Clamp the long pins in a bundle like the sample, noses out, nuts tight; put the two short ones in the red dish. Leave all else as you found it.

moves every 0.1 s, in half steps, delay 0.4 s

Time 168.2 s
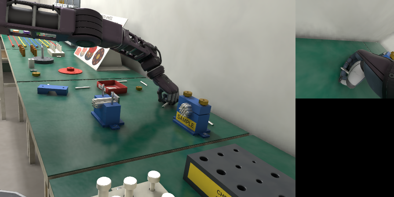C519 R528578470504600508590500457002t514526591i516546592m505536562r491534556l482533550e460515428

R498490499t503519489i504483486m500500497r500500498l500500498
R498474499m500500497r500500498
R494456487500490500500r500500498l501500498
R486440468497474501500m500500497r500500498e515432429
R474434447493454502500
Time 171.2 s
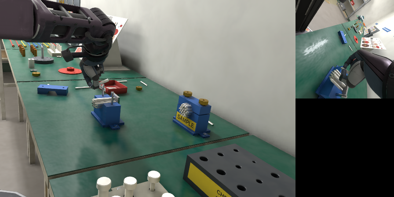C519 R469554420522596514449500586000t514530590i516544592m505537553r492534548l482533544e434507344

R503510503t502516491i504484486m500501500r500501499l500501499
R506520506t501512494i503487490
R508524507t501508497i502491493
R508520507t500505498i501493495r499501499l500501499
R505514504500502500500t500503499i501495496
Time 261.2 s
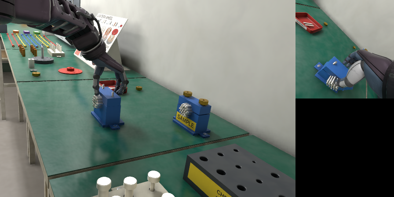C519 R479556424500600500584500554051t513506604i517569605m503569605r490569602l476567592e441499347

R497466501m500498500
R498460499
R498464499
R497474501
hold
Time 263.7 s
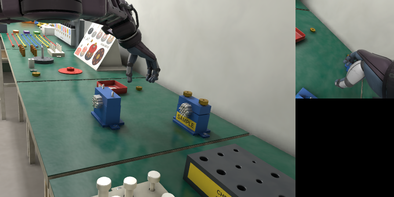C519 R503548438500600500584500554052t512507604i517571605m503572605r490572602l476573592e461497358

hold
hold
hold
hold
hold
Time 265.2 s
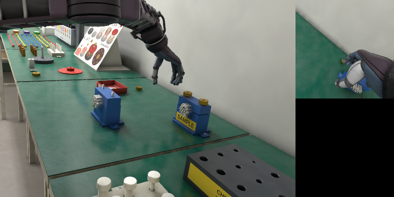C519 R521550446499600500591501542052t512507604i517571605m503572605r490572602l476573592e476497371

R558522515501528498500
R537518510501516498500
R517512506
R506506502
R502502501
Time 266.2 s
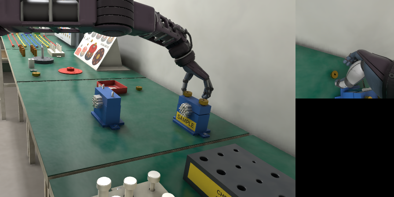C519 R547560452500600500600500501052t512507604i517571605m503572605r490572602l476573592e481503399

hold
hold
hold
R496496499
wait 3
R497516501t500505500i501495500m500495500r500495500l500495500
R497536501
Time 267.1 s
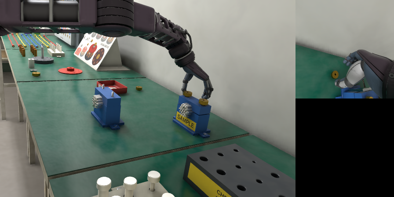C519 R546560452500600500600500500052t512507604i517571605m503572605r490572602l476573592e481503399

R498552499t500505500i500495500m500495500r500495500
R498554499t500501500i500499500m500500501r499497500l500498500
R498544499t500507499i500496500m500499500
R496532501t500502500i500499500m500498500r500499500
R496518501t501509499i500495499m500496499
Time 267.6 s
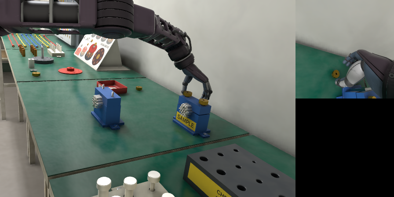C519 R546564452500600500600500500045t512510604i518568605m503568605r490568602l477569592e481505399

Rt500499500i500501500m500498500
Ri500501500
R498498499
hold
Rt500511500i500489500m500489500r500488500l500489500
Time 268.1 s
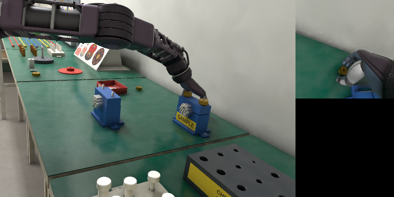C519 R546574452500600500600500500036t513516604i518564605m503565605r490565602l476567592e482510401

Rt500504500i500498500m500499500r500494500l500494500
Rt500503500i500497500m500497500l501498500
Rt500503500i500495500m500495500r500496500l501495500
Rt500503500i500496500m500495500r500495500l500495500
Rt500503500i500495500m500495500l500496499
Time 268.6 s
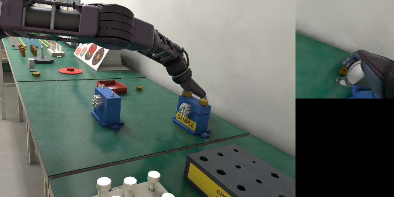C519 R546574452500600500600500500034t513516604i518563605m503562605r490563602l476565592e482510401

Rt500501500i500499500m500499500r500496500l500495499
Rt501507498i500496499m500498499r500496500l500496500
Rt501514496i499493498m500496498
Rt501517495i499491497m500495498
R497492501
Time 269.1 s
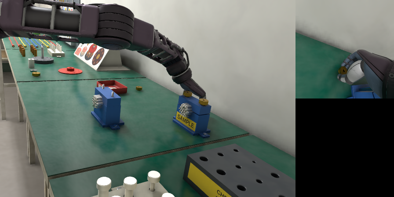C519 R546574452500600500600500500022t513521604i518556605m503556606r490554602l477556592e482510401

R497482501t501513497i500492498m500494498r500499500l500499500
R498462499t500510498i500493499m501495499e501476498
R498440499
R497414501
R497394501m500495498
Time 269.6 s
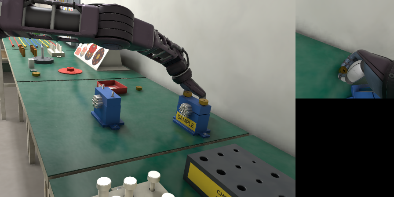C519 R546574452500600500600500500019t513524604i517555605m503556605r490550602l477552592e482510401

R496386501
R496388501e490446499
R497400501t501513496i499493497
R497418501t501515495i499492497
R497438501t501516495i499491497m501494498
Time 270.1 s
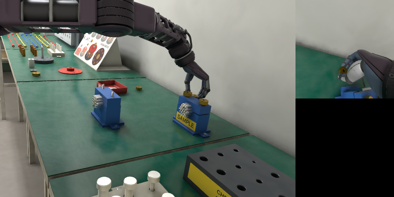C519 R547557452500600501600500500019t512523604i518555606m504556606r490549602l477552592e481502399

R498458499i500491497
R498476499t501513496i500492498m500494498
R497488501t501510497i500493498m500495498
hold
hold
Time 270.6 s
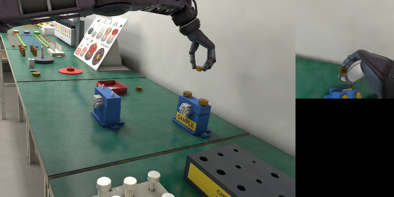C519 R546535452500600500600500500019t513524604i517555605m503556606r490549602l477552592e479492399

hold
B499503497
B498510487
B497522472
B495533458
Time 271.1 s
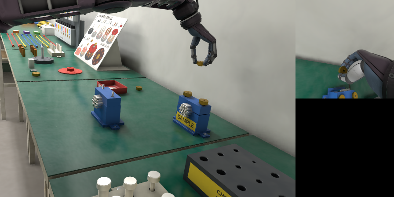C519 R546532452500600500600500500019t513523604i518555605m503556605r490549602l477552592e479491399

B494543446
R493496502 B494550438
B494555431
B493557427
B493557427
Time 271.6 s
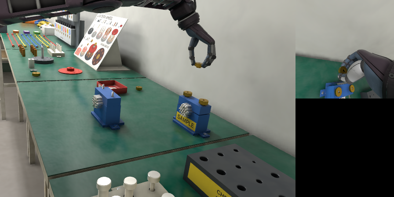C519 R543532444500600500600500493019t513523604i518555605m503556605r490549602l477552592e471491397

B494555430
B494550437
B494543446
B495533458
B497523471
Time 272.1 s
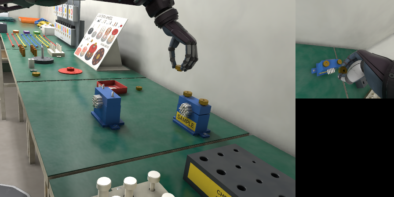C519 R524532422500600500595500467019t513523604i518555605m503556605r490549602l477552592e443491394

B499512485
hold
Rt499511497i499494498
hold
R497496503498500499500
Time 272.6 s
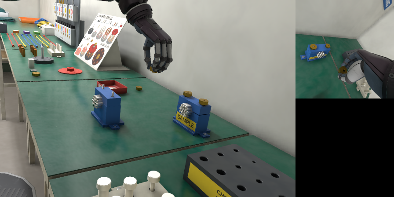C519 R508532409500600500587500450019t513523604i518555605m503556605r490549602l477552592e424491397

hold
hold
hold
R499498502
R503504509500494500500
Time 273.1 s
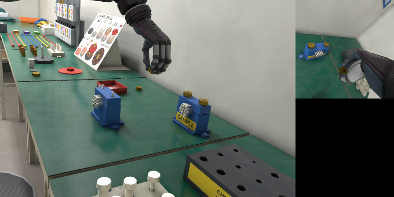C519 R508532408500600500586500450019t512524604i517555605m503556605r490549602l477552592e423491397

R510510520500484500500
R512520534500468500500t501510497
R508526545500452500500
R484528547500436500500
R459526545500426500500
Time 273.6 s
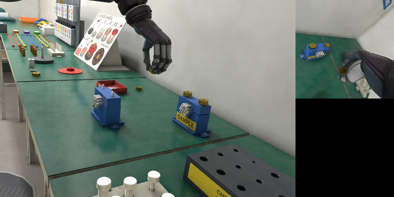C519 R509533409500600500588500452019t512524604i517555605m503556605r490549602l477552592e423491397

R442518535501420498500t502512497i500493498e463516435
R437512530501416498500t502514496i500492498m501494498e465516442
R435508523500416500500t502516496i500491498
R434508522501416503500
R434508520501416503500t501516495i499490497m500493498l500499500
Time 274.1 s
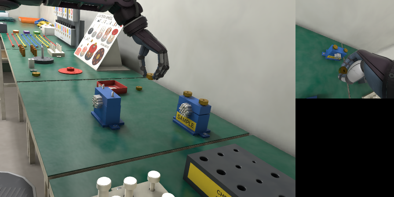C519 R506539420500600499600500499019t512523604i517555605m503556605r490549602l477552592e422496392

R434508522502416501500
R431508523500418500500
R429510523500424500500
R434510520499436502500e492512491
R441512518499450502500e492508491
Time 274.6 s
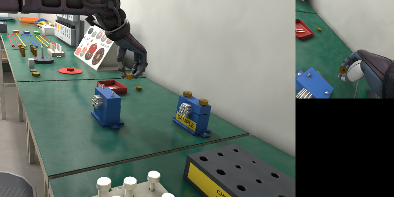C519 R490542425500600500575500566018t513524604i518555605m503556606r490549602l477551592e415501381

R459514514499468502500e496506494
R476514509
R488512504501494503500t501513496i500491497
R493506502t500510497i500493498m501494498
R495502503
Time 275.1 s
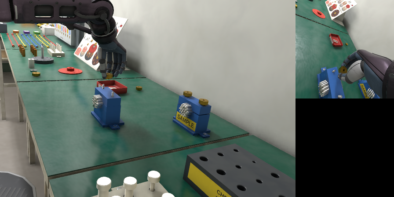C519 R475545430501600500530500595018t513524604i518555605m503556606r490549602l477551592e412506377

hold
hold
hold
R499502502
R501506504
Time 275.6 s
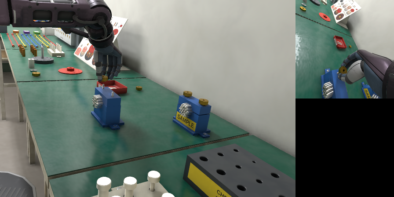C519 R473547430500600500525500597019t512523604i518554605m504555606r490549602l477551592e411507377

R503508505
R501508504
R499508502
R497508501
R497508501
R497508501
R499508502
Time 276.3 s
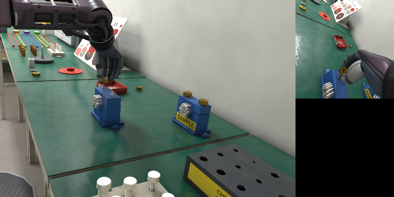C519 R474549431500600500525500597019t512523604i518554605m504556606r490549602l477551592e412508377

R499508502
R499508502t501512497
hold
Rt502514496i499493498m500495498
R499502502498500499500t502516496i499492498m500494498
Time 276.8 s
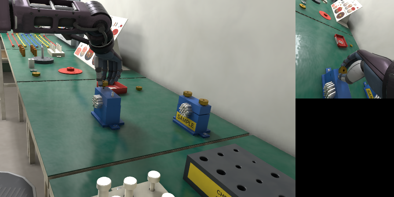C519 R474551431500600500526500597019t512523604i518554605m504556606r490549602l477551592e412509377

Rt502518495i499491497
R499498502500500500500
hold
R499500502
hold
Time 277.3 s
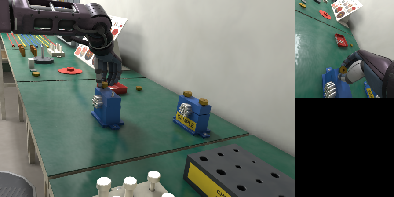C519 R474552431500600500526500597019t513523604i518554605m503555605r490549602l477551592e412509377

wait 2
R499500502498534499500
R501500504498568499500
R499500504501592498500
R501500504501598498500
R501500504502604501500
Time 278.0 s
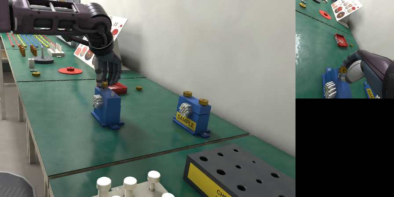C519 R474552431500600500527500596018t513523604i518554605m503555605r490549602l477551592e412509377

R501500503502606501500e504480506
R501500503501604498500
R501500503501600498500
R501500503501570498500
R502500501500534500500
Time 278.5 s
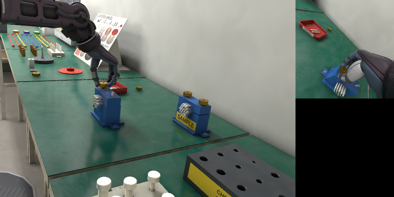C519 R474552431500600500588501547018t513524604i518554605m503555606r490549602l477551592e406506372

hold
hold
R487504521t501514496i499492498e504490506
R474506533t500506498i500497499m500498499e507480511
R472506503t500498500i500501500m500499500r500501500l500501500e487486489
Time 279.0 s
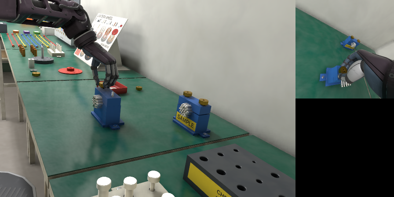C519 R474552431501600500600499492018t513524604i518554605m503555606r490549602l477551592e411503377

R479506463t500491501i500504500m500498499r501500499l500503500e467500468
R510504453t500489501i500505500m500497498r501499499l500505500e478506478
R541504472e508506507
R545502522r500502500e535496535
R523500563t500499501r500507500l500507500
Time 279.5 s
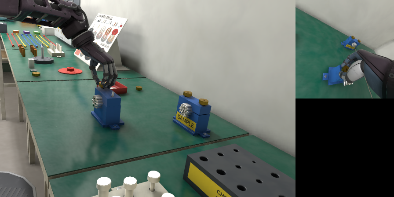C519 R472553432501600500600499492021t513527603i519558606m503565607r489554603l477551592e412500378

R480498561
R449498532t508511500
R451500475t503505500m500499500
R474498439t500501500
R515500444m500494499r500494499
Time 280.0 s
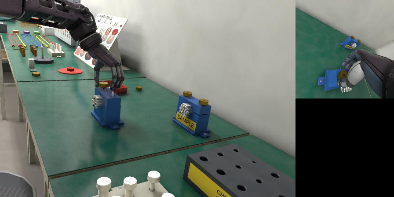C519 R477553434500600500600500492036t509512604i518559605m503561605r490557602l476559592e414500380

R545500473m500492499e509498510
R546500526i499494500m500498500r500499500e535490535
R521498564i499499500
R478498560t504505500m500501500
R450498530t509511500i500501500
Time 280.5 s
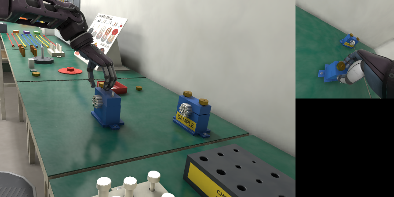C519 R474553427500600500600500492029t513519605i518561605m503560605r490560602l476562592e409502375

R451500475t503505499
R476498439t500501500
R515500444m500494499r500494499
R545500473i499495499m500492498e506498506
R546500526i499494499m500498499r500500499e535492535
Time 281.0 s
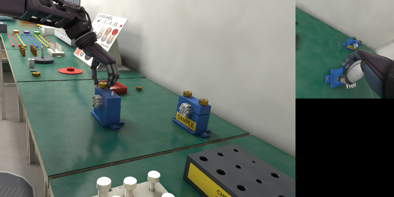C519 R472553436501600500600499492029t513519605i518559605m503562606r490564603l476562592e414500380

R521500562i500499500r500501500e540490543
R478498560r500501500e521494524
R450498530t509511499e495496496
R451500475t503505499
R476500439t501501500
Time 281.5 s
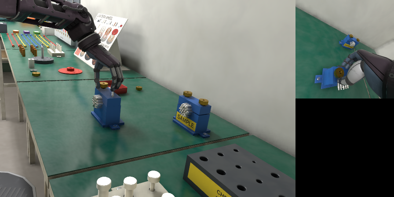C519 R478553430500600500600500491035t506512605i518559605m503559605r490559602l476562592e412501378

R515500444r500494499
R545500473m500492499r500498500
R546500526i499495499m500498500
R521500562e540492543
R478498560m500501500e520490523
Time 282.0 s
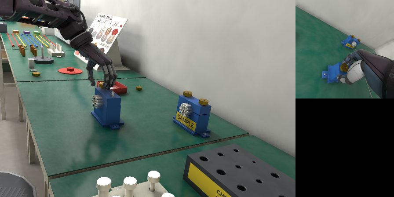C519 R472553429501600500600499492032t513520604i519566606m503563605r490561602l476562592e410501376

R449498532t508511499i500501500e492492493
R451500475t503505499i500501500
R476498439t500501499
R515500444t499499500m499494499r500494499
R545500473i499495500m499492499
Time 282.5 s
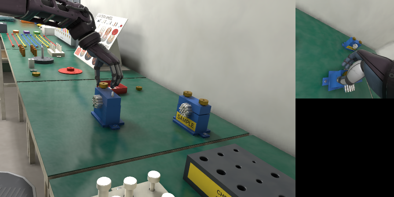C519 R475553436500600500600500492030t512517605i518559605m503559605r489560602l476562592e415500381

R546500526i499494500
R521500562i500498500m501500500r500501500
R478500560t504505500m500501500e520488523
R450498530t509511500i500501500m500501500
R451498475t503505500
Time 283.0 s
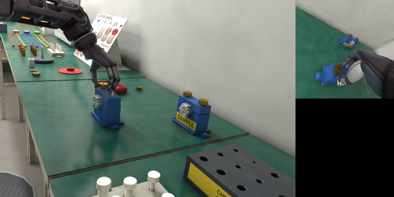C519 R476553427500600500600500491029t512518604i518560605m503559605r489560602l476562592e410501376

R476498439t501501500r500499500
R515500444t499499500r500494499
R545500473i499495499m500492498
R546500526i499494499m500498499r500499500
R525500563i500498500e544490546
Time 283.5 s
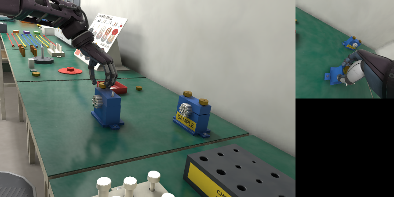C519 R471553433501600500600499492031t514520604i518561605m504567607r489563603l476562592e412500378

R510498558t504505500m500501500
R506498532t509511500i500501500m500501501
hold
Rt501502500
Rt499500500
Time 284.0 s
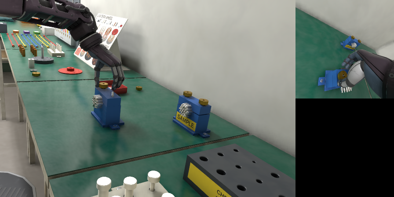C519 R478553434500600500600500492036t508511605i518559605m503559605r489560602l476562592e414500380

Rt499499500
R493498502t499499500
R467498504
R443498500
R448498472
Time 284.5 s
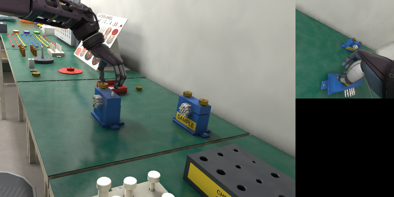C519 R479553436500600500600500491027t513520604i518560605m503560606r489560602l476562592e416500383

R477500442
R517500444m500493498
R545500473i499494500m500491498e508494509
R546498526m500497499
R523500565m499500500
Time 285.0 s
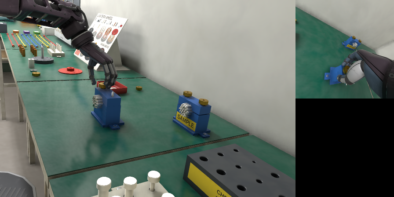C519 R471553433501600500600499492033t513519604i518561605m504568607r489563603l476562592e412500378

R480498561m500501500
R449498532t509511500i500501500
R451500475t503505500
R474500439t501501500
R515500444
